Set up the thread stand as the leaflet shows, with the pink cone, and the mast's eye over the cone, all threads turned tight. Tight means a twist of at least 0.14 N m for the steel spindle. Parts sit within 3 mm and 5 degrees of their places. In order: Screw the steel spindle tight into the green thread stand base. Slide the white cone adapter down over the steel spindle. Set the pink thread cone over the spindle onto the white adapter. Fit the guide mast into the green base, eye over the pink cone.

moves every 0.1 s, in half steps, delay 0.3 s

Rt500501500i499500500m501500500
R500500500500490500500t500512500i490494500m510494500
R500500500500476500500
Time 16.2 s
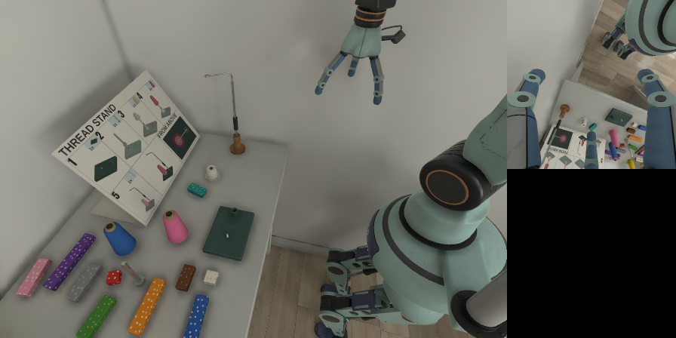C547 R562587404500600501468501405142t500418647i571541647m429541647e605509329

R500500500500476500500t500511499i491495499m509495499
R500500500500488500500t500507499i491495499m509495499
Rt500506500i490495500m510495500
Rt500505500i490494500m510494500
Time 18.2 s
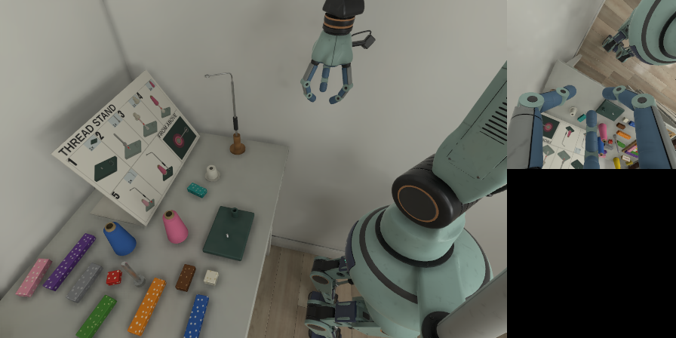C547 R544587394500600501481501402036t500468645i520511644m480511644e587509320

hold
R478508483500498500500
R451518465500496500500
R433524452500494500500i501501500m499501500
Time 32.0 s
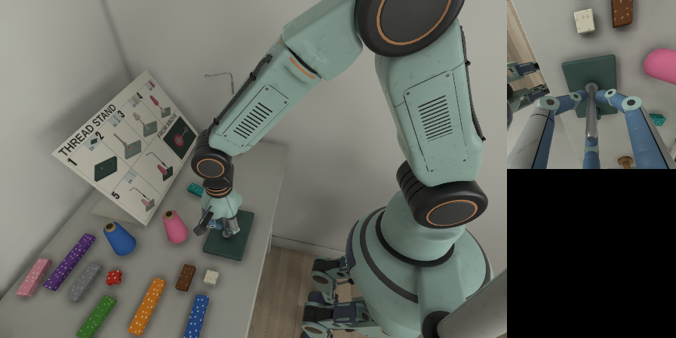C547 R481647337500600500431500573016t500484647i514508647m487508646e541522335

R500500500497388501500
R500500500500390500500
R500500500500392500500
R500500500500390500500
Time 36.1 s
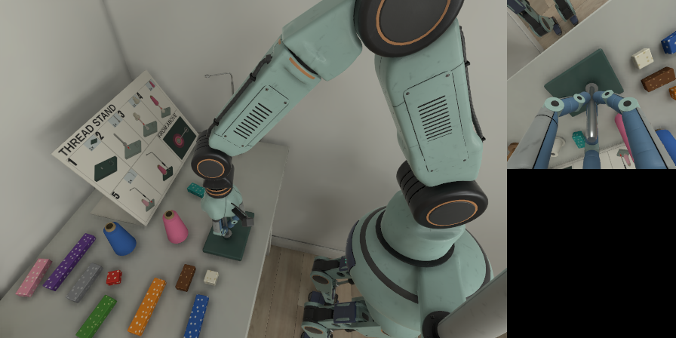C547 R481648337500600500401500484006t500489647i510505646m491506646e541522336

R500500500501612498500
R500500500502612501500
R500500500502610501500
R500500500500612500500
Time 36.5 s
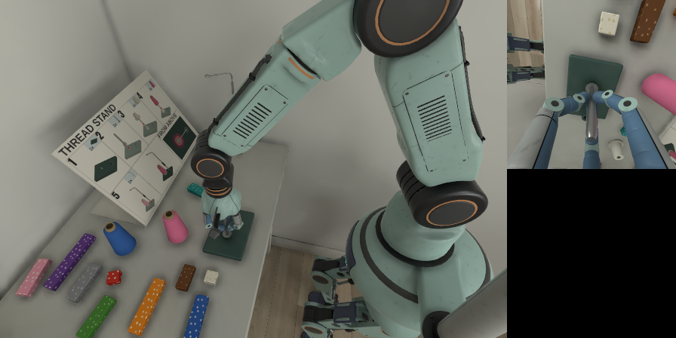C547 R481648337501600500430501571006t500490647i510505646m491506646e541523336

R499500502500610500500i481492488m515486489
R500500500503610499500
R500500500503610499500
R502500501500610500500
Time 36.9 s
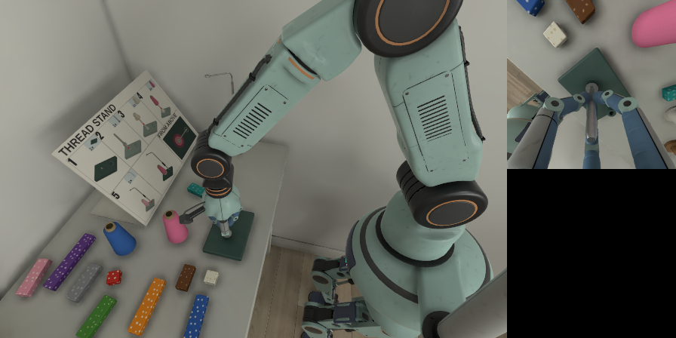C547 R480648337500600500505500600006t500489647i510505646m490506646e541522336

R502500501500610500500
R502500501500610500500
R500500500503602499500
R500500500503564499500
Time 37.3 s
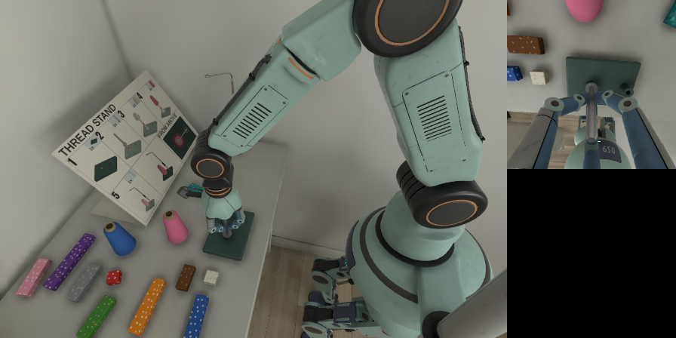C547 R480648337500600500578500563006t500489647i510505646m490506646e541522336

R500500500500522500500
hold
hold
Rt500511494i485494491m512490491
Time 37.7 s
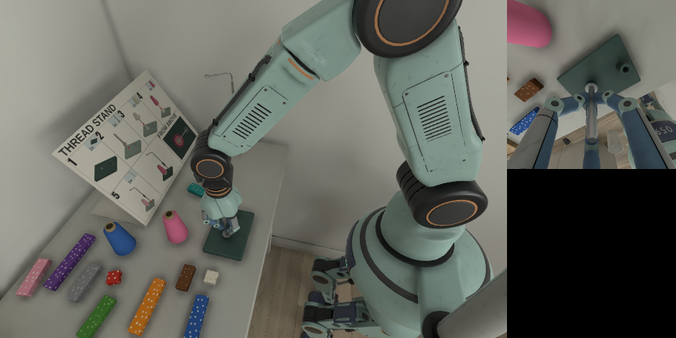C547 R480648337500600500598500519006t500489647i510505646m490506646e541523336

R501500498500490500500t500504498i495498497m504496497
R501500498500452500500t500499500i501500500m499500500
R500500500500412500500t500497500i503501500m497502500
R500500500500394500500t500497500i503501500
R500500500500388500500
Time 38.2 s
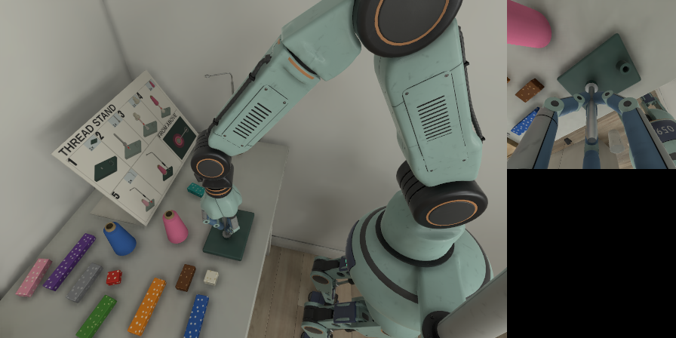C547 R480648337500600500598500521007t500489647i510506646m490506646e541522336

R500500500498388499500t500498500
R500500500498388499500
R500500500497390501500
R500500500497388501500
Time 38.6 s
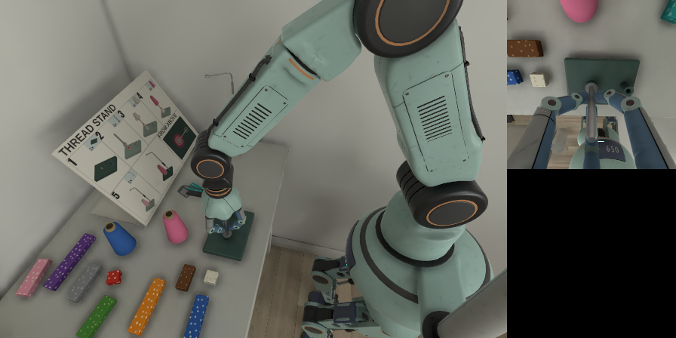C547 R481648337500600501549499587014t500485647i513507646m487508646e541523335

R500500500500388500500m499500501
R500500500500390500500
R500500500498390499500
R500500500497390501500i501501500
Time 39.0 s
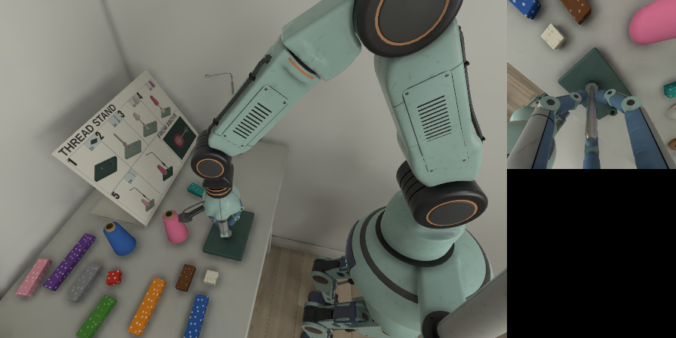C547 R481648337500600500478500598015t500484647i513507646m487508646e541522336

R500500500499392502500
R500500500500390500500
R500500500500388500500
R500500500500388500500
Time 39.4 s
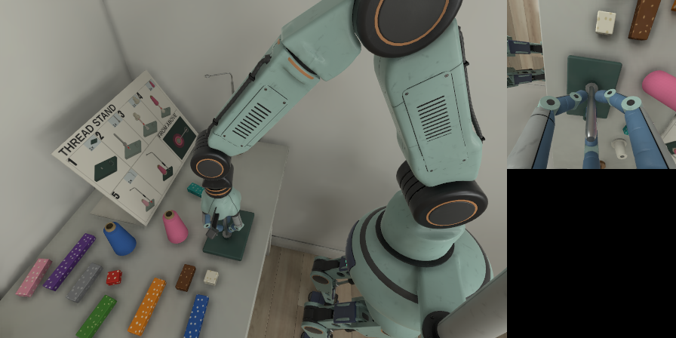C547 R481648337500600500413500549015t500484647i513507646m486508647e541522336

R500500500500390500500
R500500500498390499500
R500500500498390499500
R500500500500390500500
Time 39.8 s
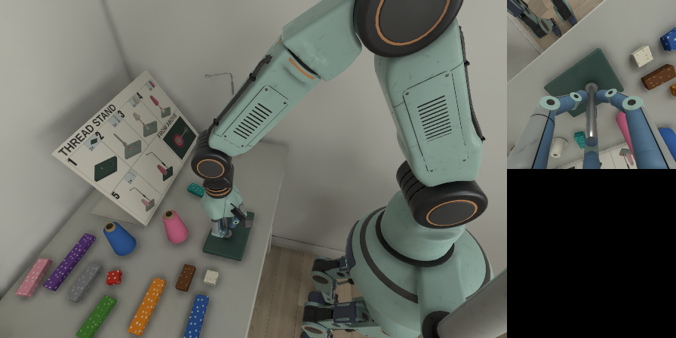C547 R481648337500600500405500468016t500484647i514508646m486508647e541522335

R500500500499390502500
R500500500499390502500
R500500500500390500500
R500500500500390500500
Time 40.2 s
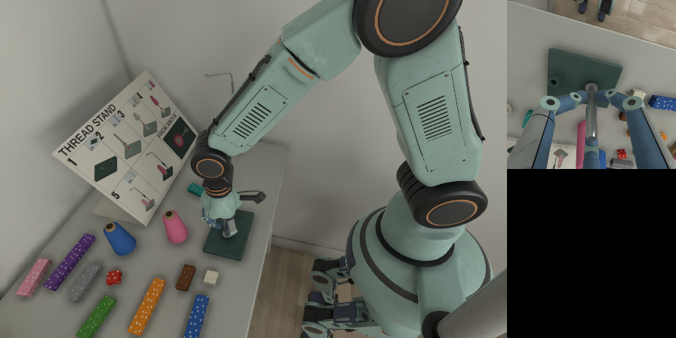C547 R481648337500600500470500405016t500484647i514508646m486508647e541522336

R500500500498390499500
R500500500498390499500
R500500500499390502500
R500500500499398502500
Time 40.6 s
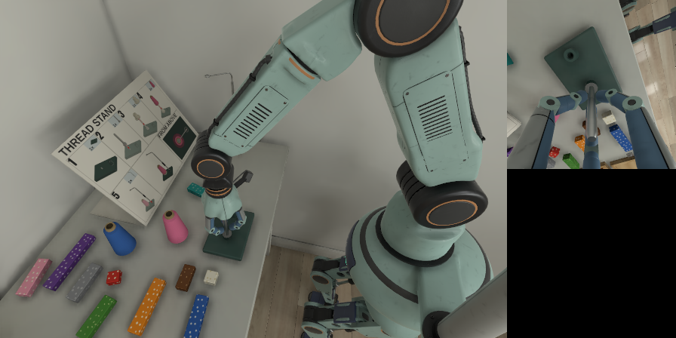C547 R481648337500600500541500409016t500484647i514508646m486508647e541522336

R500500500500436500500
R500500500500476500500
hold
hold
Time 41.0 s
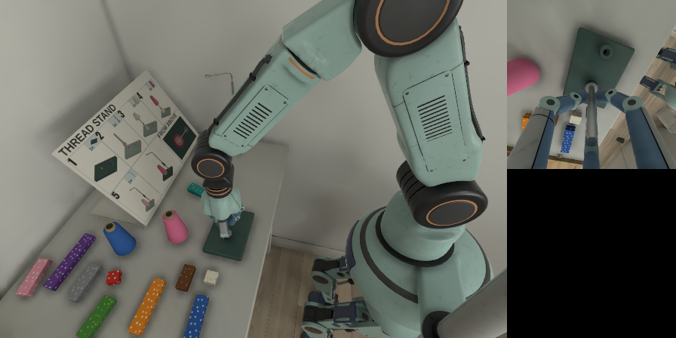C547 R481648337500600500594500467016t500484647i514508646m486508647e541522336

R500500500500502500500t500506500i496498500m505497500
hold
R500500500500502500500i496498500m505497499
Rt500500499i496497500m503498499
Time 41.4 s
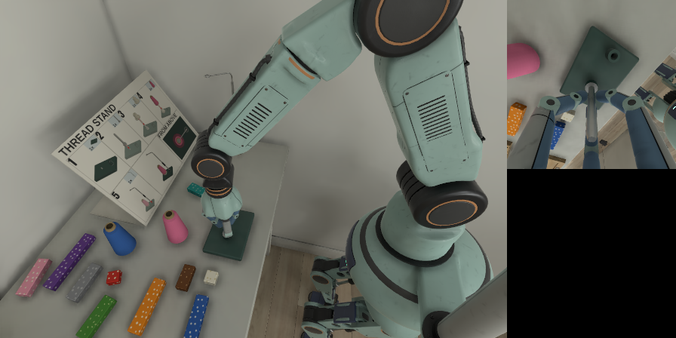C547 R481648337500600500597500478016t500484647i514508646m486508647e541522336

Rt500505498i496497498m506497497
R500500500500510500500t500511494i489493493m513493492
R500500500500548500500t500516492i484491489m517490489
R500500500501588498500t500512494i487493492m514492492
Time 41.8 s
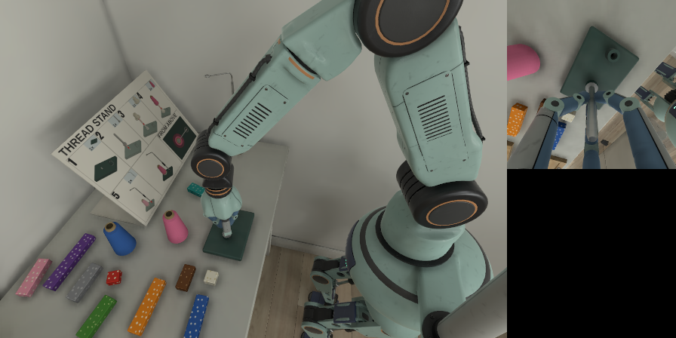C547 R480648337500600500597500476009t500488648i511507647m489506647e541522336

R502500501501606498500
R502500501502608501500t500513493i485493491m514490491
R502500501502610501500t500515492i483493489m516488489
R500500500501610498500t500516491i481492488m517487487
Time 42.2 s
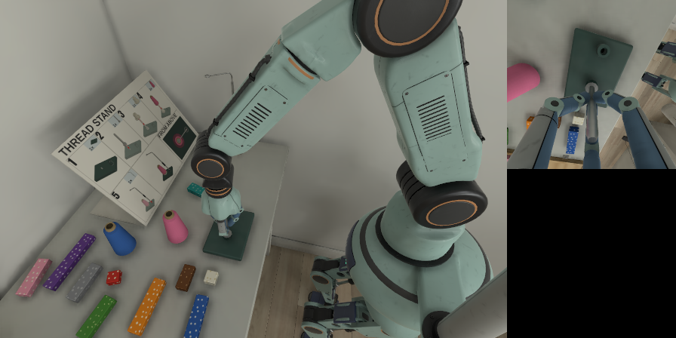C547 R480648337500600500583500444006t500489647i511505646m491506646e541523336

R500500500501610498500
R500500500500612500500
R501500498500612500500m517487488
R501500498500610500500
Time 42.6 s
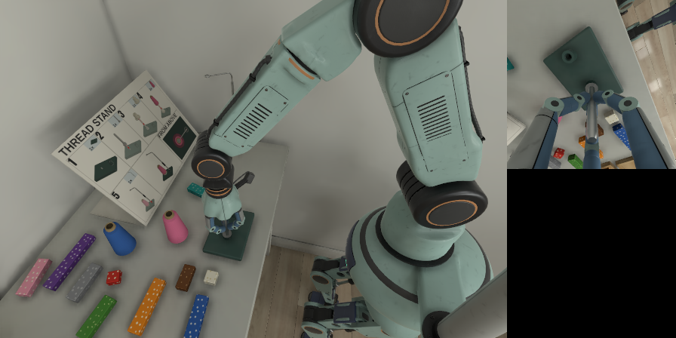C547 R480648337500600500515500401006t500489647i510505646m491506646e541523336

R500500500501610498500
R500500500501610498500
R500500500502610501500
R500500500502612501500
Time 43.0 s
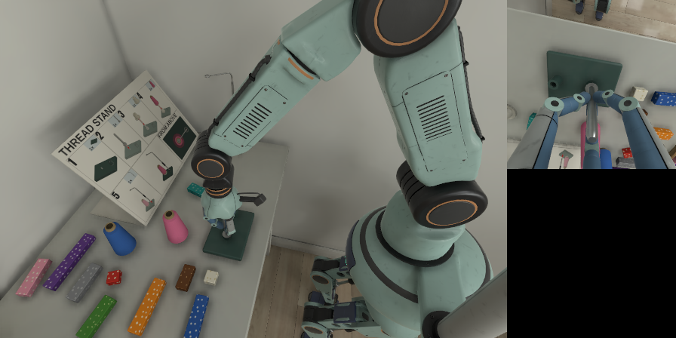C547 R481648338500600500437500423006t500489647i510505646m491506646e541523336

R500500500500610500500i481493488m516486488
R500500500500612500500
R500500500500610500500
R498500499500612500500
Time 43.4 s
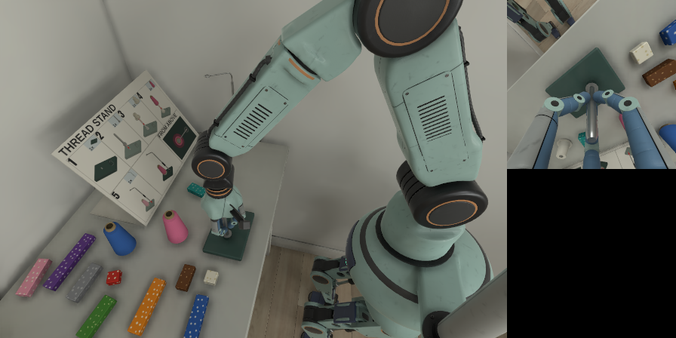C547 R481648338500600500400500506006t500489646i510505646m491506646e541523336

R500500500500610500500
R500500500501610498500
R500500500501612498500
R500500500502610501500
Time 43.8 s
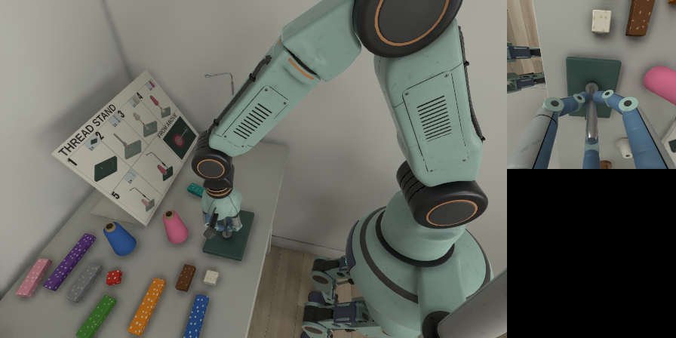C547 R481648337500600500430500571006t500489647i510505646m491506646e541523336

R500500500502608501500
R500500500500612500500
R499500502500612500500
R500500500503612499500
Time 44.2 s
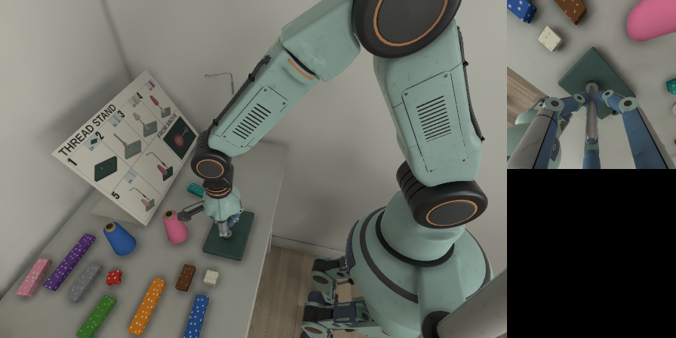C547 R481648337500600500505500600006t500489647i510505646m491506646e541523336

R500500500503610499500
R500500500500604500500i481493488m516485488
R502500501500566500500
R502500501500524500500
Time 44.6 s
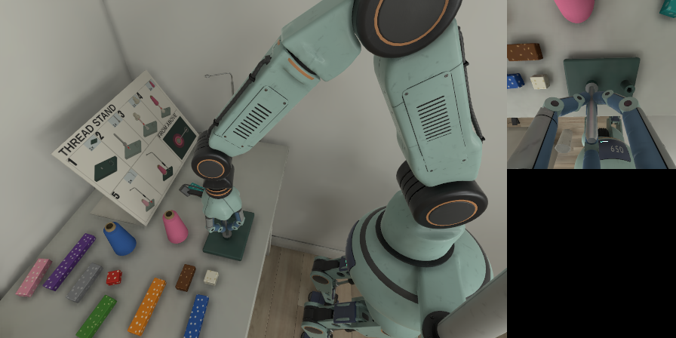C547 R481648337500600500577500563006t500489647i510505646m491506646e541523336

R500500500t500513493i484494491m513487490
Rt500514493i483493490m515488490
Rt500511495i487494493m512491493
Rt500504498i496498498m504497498
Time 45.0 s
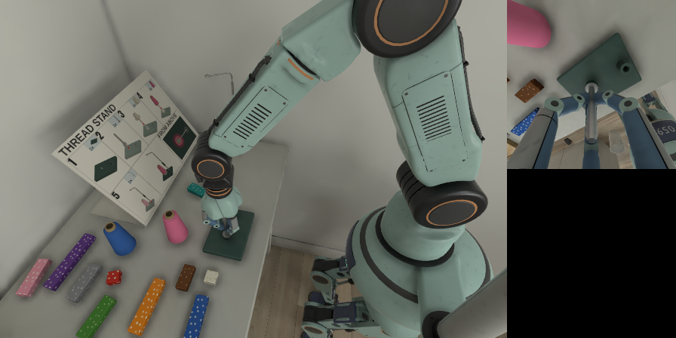C547 R481648337500600500598500518006t500489647i510506646m490505646e541523336

R500500500500492500500t500499500i501500500m499500500
R500500500500452500500t500497500i503501500m498501500
R500500500500412500500t500497499i503502499m497501499
R500500500500394500500
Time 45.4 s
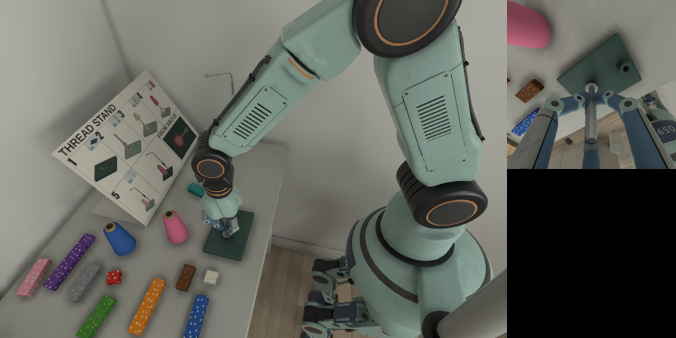C547 R480648337500600500598500519007t500489647i510506646m489505647e541523336

R500500500500390500500t500499500i501500500m499501500
R500500500498388499500t500499500m499502500
R500500500498390499500
R500500500499390502500t500499500i500500501
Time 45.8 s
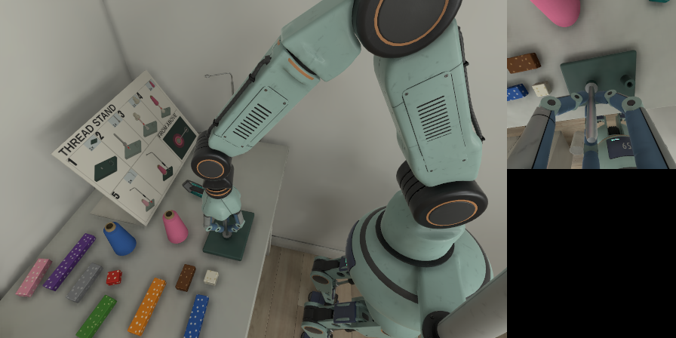C547 R481648337500600500566500575014t500485646i513508645m487506646e541523336

R500500500499388502500
R500500500498388499500
R500500500498390499500
R500500500500390500500
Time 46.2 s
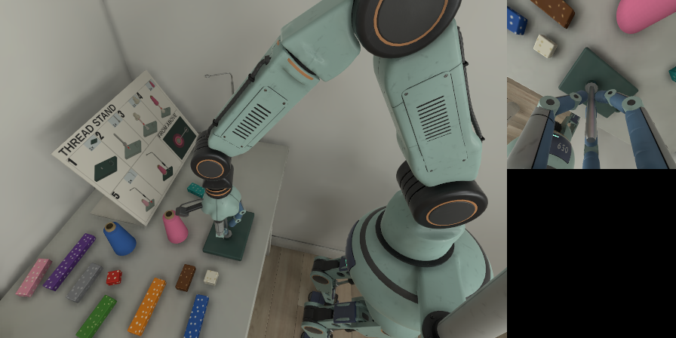C547 R481648337500600500500500600015t500485646i513508646m486507646e541523336

R500500500500390500500i501500500
R500500500498390499500
R500500500498390499500
R500500500499388502500
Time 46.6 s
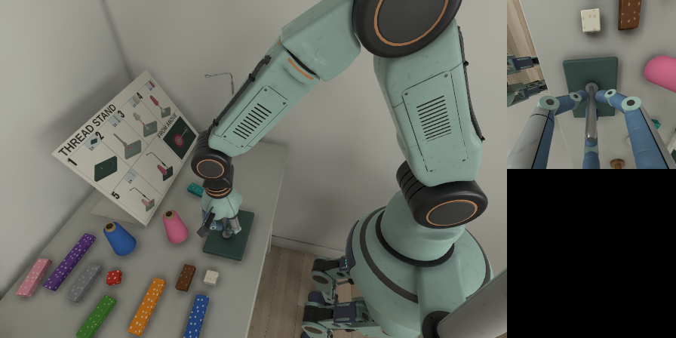C547 R481648337500600500419500558015t500484646i513508647m486508646e541523335

R500500500499390502500
R500500500500390500500
R500500500500390500500
R500500500498390499500
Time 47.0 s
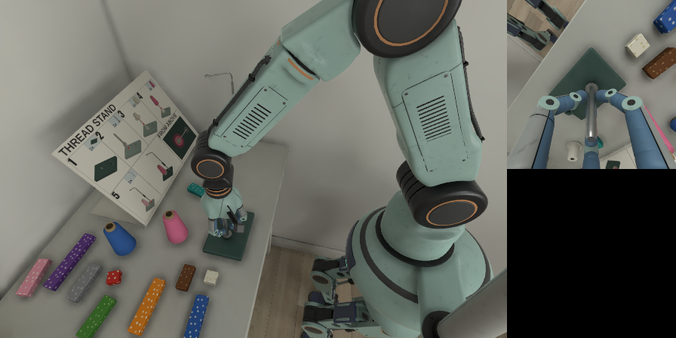C547 R481648337500600500402500478016t500484646i514508647m486508646e541522336

R500500500498388499500
R500500500500388500500
R500500500500388500500
R500500500499390502500
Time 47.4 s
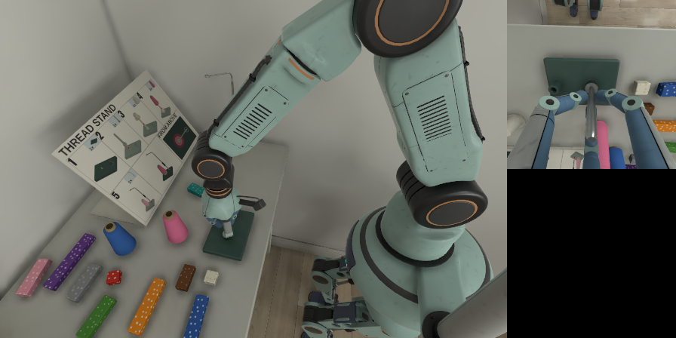C547 R481648337500600500441500419016t500484646i514508647m486508646e541523336

R500500500499390502500
R500500500500392500500
R500500500500388500500
R500500500498390499500
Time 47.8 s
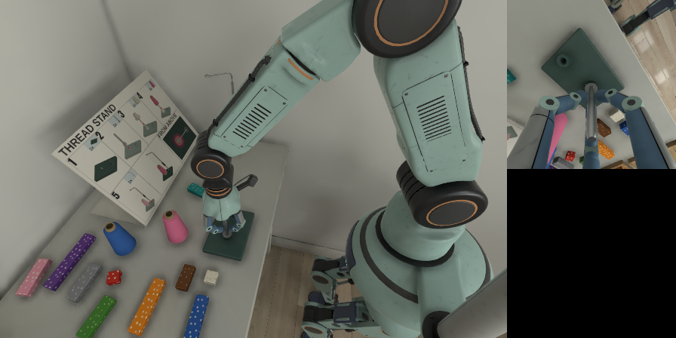C547 R481648337500600500522500402016t500484646i514508647m486508646e541523336

R500500500498398499500
R500500500500436500500
hold
R500500500499496502500
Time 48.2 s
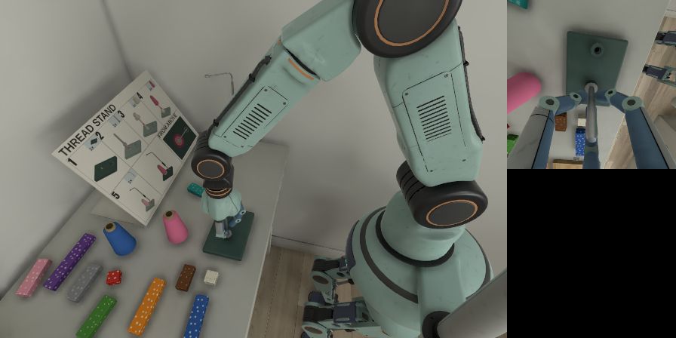C547 R481648337500600500587500451016t500484646i514508647m486508646e541523336

hold
hold
R500500500500502500500t500505500i495498500m504498500
hold
